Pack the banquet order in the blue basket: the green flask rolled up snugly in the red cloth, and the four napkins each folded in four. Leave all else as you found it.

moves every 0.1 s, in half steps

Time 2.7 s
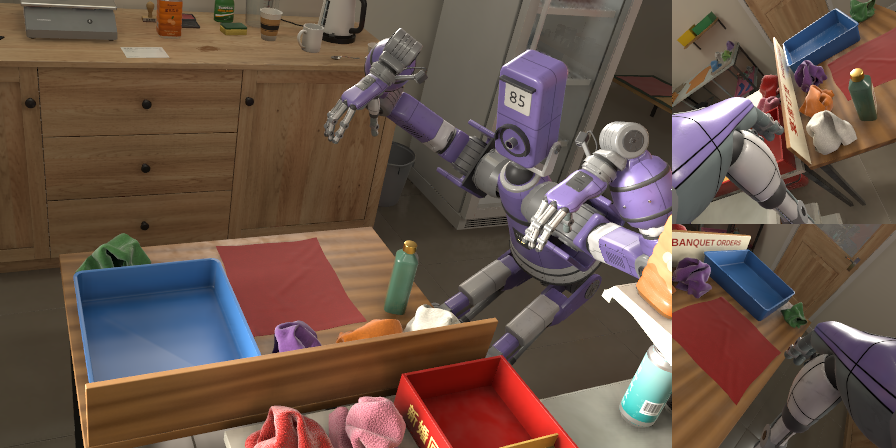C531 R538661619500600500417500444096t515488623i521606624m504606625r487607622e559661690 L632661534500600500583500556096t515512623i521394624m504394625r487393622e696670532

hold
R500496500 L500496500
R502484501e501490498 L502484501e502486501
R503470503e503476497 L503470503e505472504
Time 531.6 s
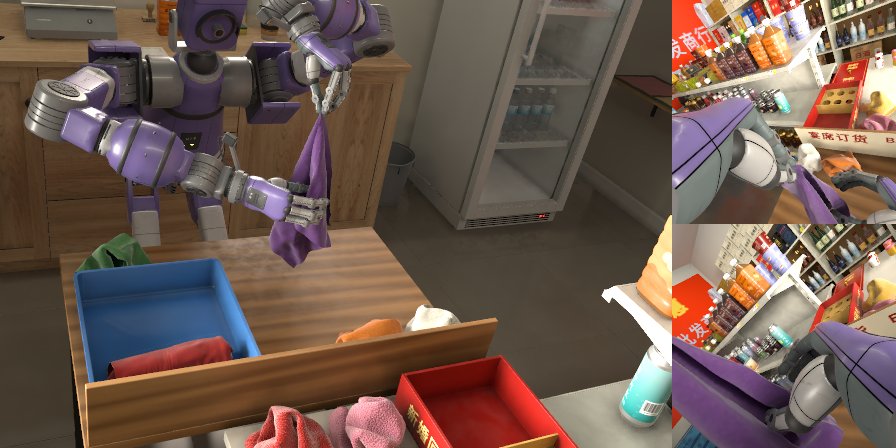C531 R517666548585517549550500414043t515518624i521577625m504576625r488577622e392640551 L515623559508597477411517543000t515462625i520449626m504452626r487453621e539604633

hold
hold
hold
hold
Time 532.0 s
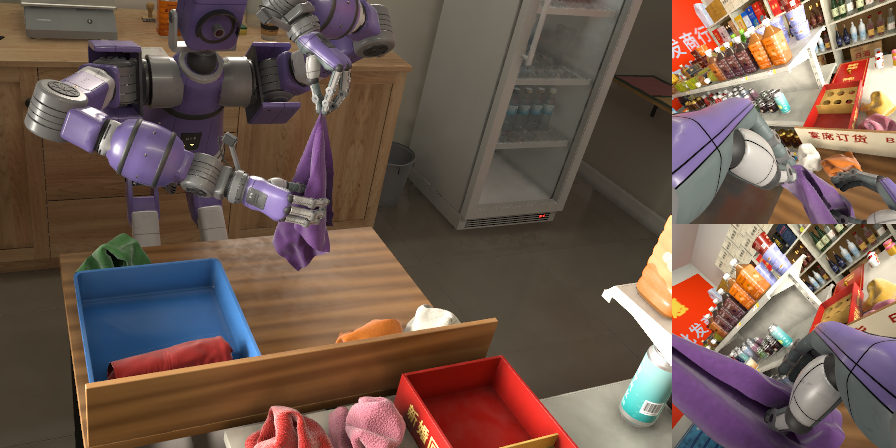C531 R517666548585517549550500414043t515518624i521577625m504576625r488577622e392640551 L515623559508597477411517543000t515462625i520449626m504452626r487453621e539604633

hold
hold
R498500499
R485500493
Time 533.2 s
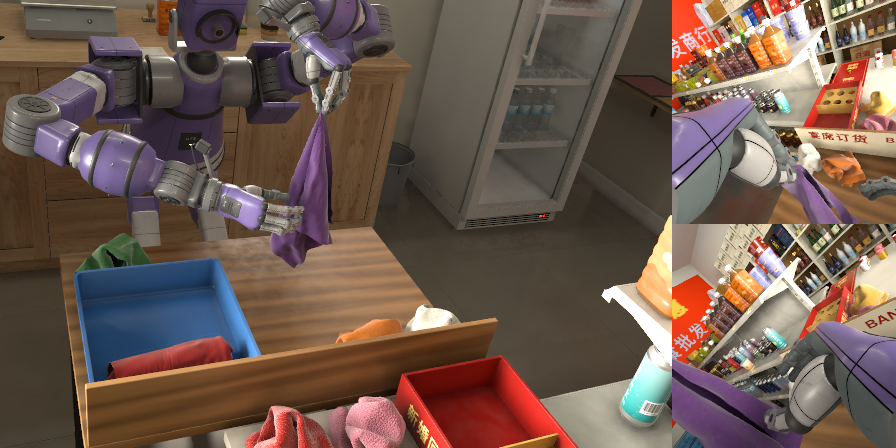C531 R505669542585517550551500414043t515518624i521577625m504576625r488577622e380650552 L515623559508597477411517543000t515462625i520449626m504452626r487453621e539604633

R485544487
R488550490503498497500
R491548492501496496500
R495546496
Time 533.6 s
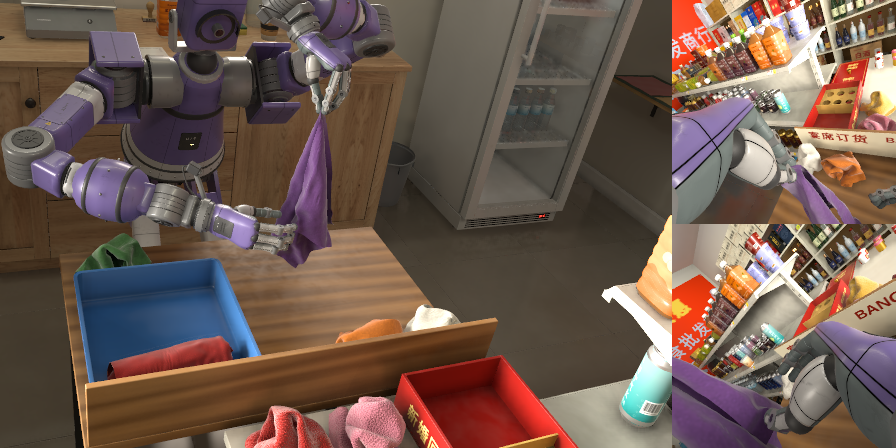C531 R503679540584514553553500415043t515518624i521577625m504576625r488577622e378668554 L515623559508597477411517543000t515462625i520449626m504452626r487453621e539604633

R498540499500498500500
R503534503500498500500
R506536502500496500500
R509534502500496500500
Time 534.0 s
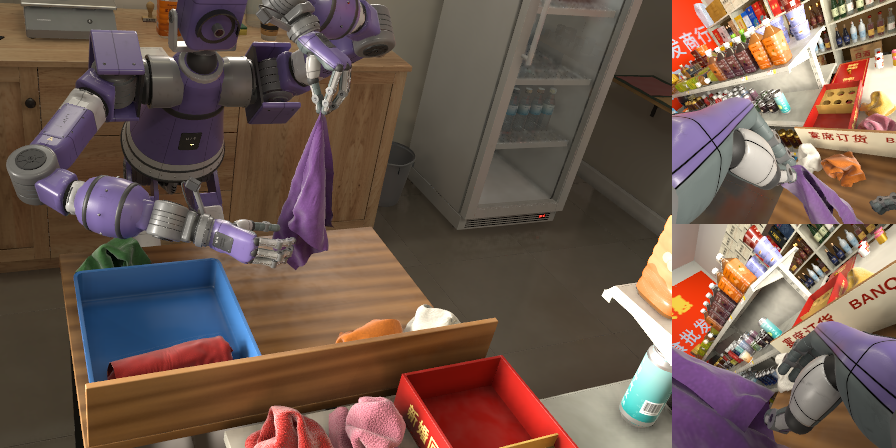C531 R503686540583514554555500416043t515518624i521577625m504576625r488577622e379679557 L515623559508597477411517543000t515462625i520449626m504452626r487453621e539604633

R510530504
R507520504500498500500
hold
hold
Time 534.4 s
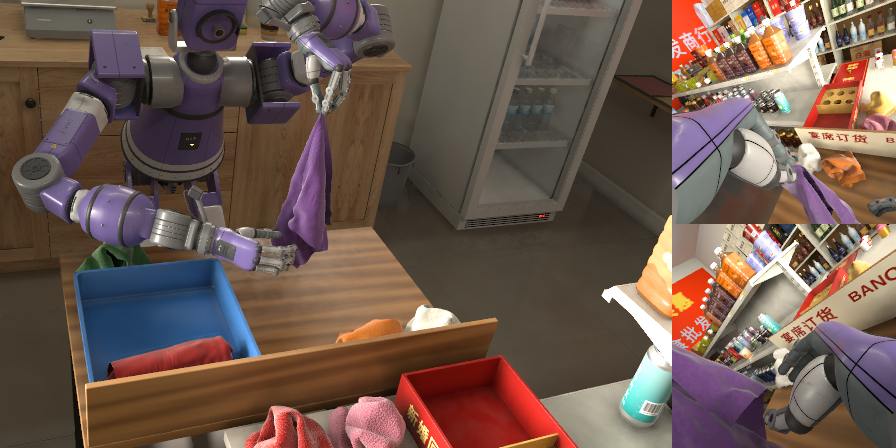C531 R504690541582514555556500417043t515518624i521577625m504576625r488577622e381684558 L515623559508597477411517543000t515462625i520449626m504452626r487453621e539604633

R500498500
hold
hold
hold
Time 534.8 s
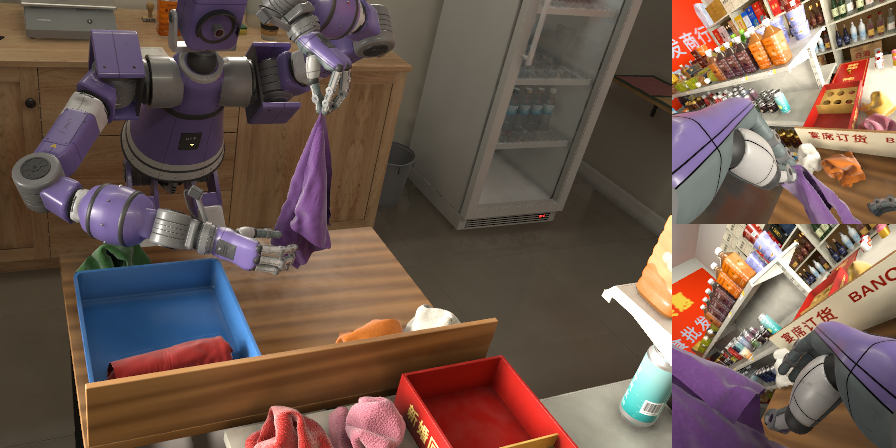C531 R504690541582514555556500417043t515518624i521577625m504576625r488577622e381684558 L515623559508597477411517543000t515462625i520449626m504452626r487453621e538604633

hold
hold
hold
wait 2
R509500505
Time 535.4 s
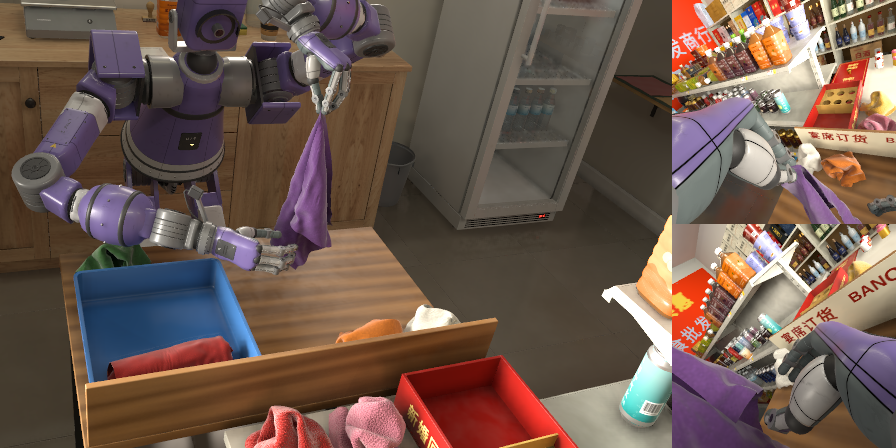C531 R504690541582514555556500417043t515518624i521577625m504576625r488577622e381684558 L515623559508597477411517543000t515462625i520449626m504452626r487453621e538604633

R518500510
R524502513
R525502514
R524500513
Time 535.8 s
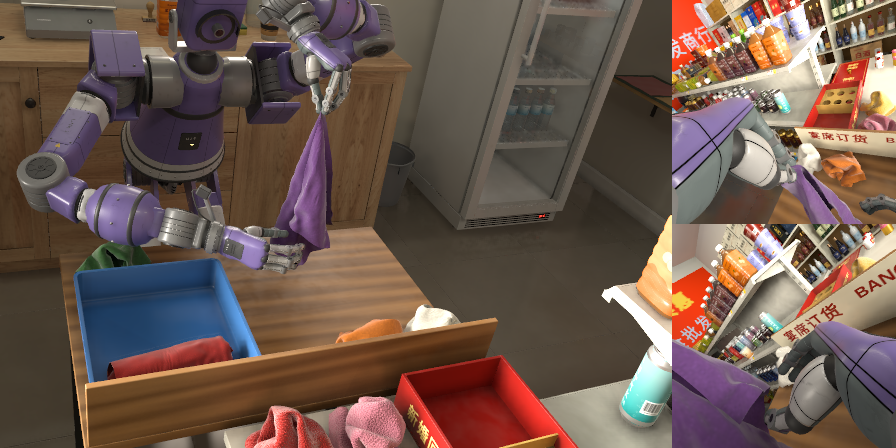C531 R509690543582514555556500417043t515518624i521577625m504576625r488577622e384683557 L515623559508597477411517543000t515462625i520449626m504452626r487453621e539604633

R524500513
R524500513
R525500514500502500500
R527498515501504498500
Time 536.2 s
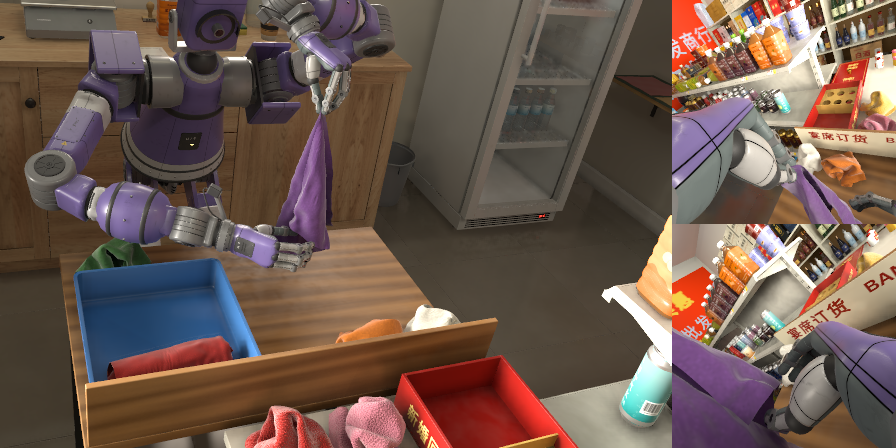C531 R514690546582514555556500417043t515518624i521577625m504576625r488577622e388679555 L515623559508597477411517543000t515462625i520449626m504452626r487453621e538604633

R527498515500504500500
R521496513500504500500
R512492508500506500500
R505484507500508500500
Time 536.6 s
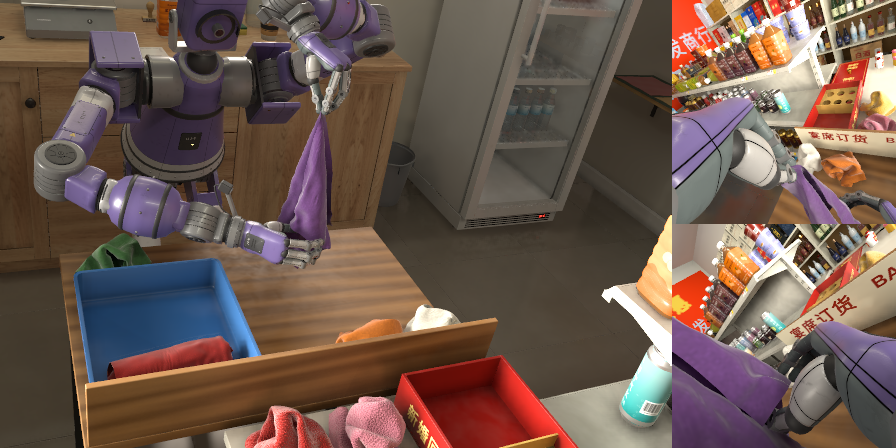C531 R518689548584513552553500415043t515518624i521577625m504576625r488577622e392671552 L515623559508597477411517543000t515462625i520449626m504452626r487453621e538604633

R499476504500510500500
R497472503500510500500
R496472502500510500500
R494474500500512500500
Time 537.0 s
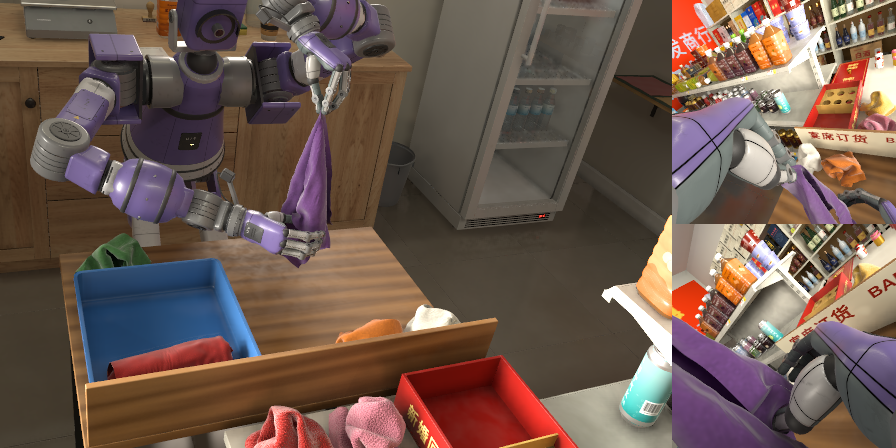C531 R518684549588513546546500411043t515518624i521577625m504576625r488577622e393659550 L515623559508597477411517543000t515462625i520449626m504452626r487453621e538604633

R490478499499512502500
R487478497500512500500
R485480495500512500500
R490488496
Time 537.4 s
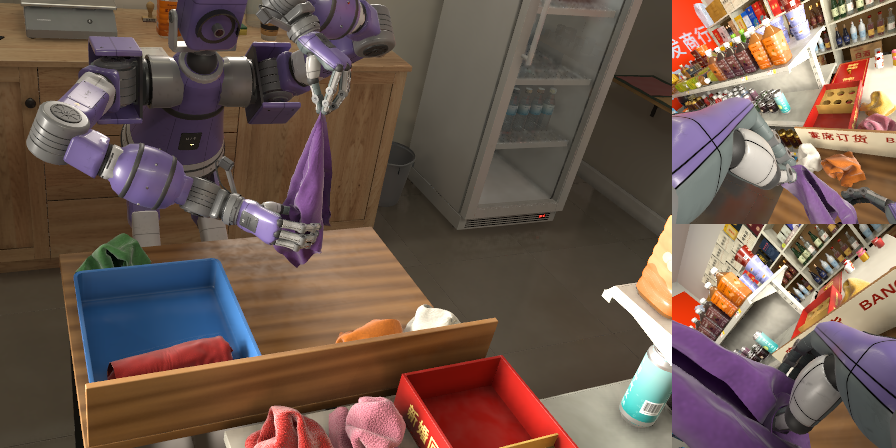C531 R515680548592514538538500408043t515518624i521577625m504576625r488577622e393650550 L515623559508597477411517543000t515462625i520449626m504452626r487453621e539604633

R496494499
hold
hold
hold
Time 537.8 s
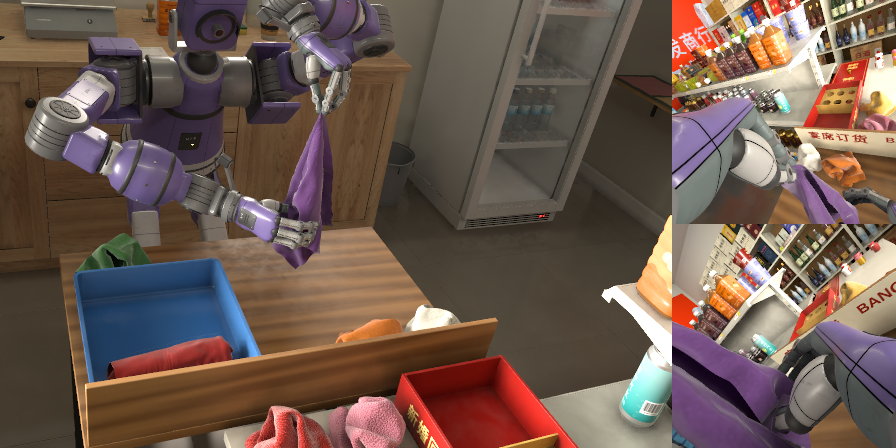C531 R515679548592514537538500407043t515518624i521577625m504576625r488577622e392649550 L515623559508597477411517543000t515462625i520449626m504452626r487453621e539604633

hold
hold
hold
hold
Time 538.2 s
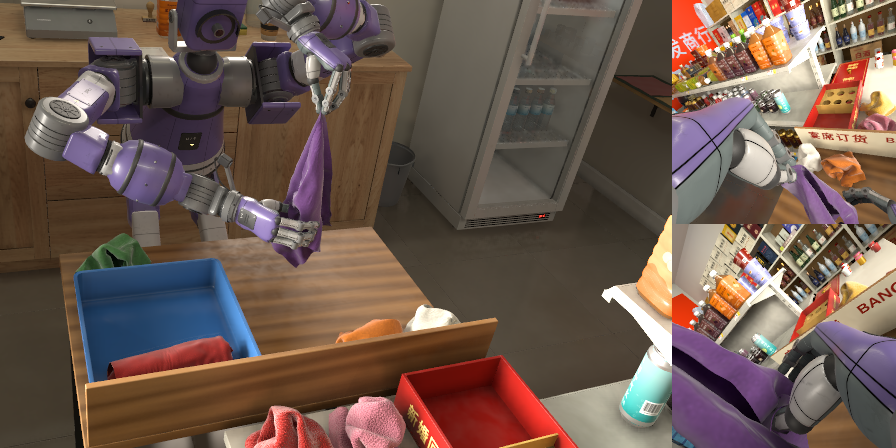C531 R515679548592514537538500407043t515518624i521577625m504576625r488577622e392649550 L515623559508597477411517543000t515462625i520449626m504452626r487453621e539604633

hold
hold
hold
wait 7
R497492503500506500500
